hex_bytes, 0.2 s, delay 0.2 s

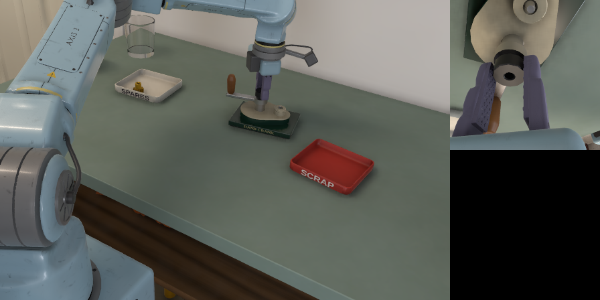R 112 448 906, 0 100 0, 25 0 -97, 27. Base. Camera 527, 3 55 83, 100 -6 0

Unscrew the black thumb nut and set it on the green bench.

8177FC8008027FF5EDFFF800800800
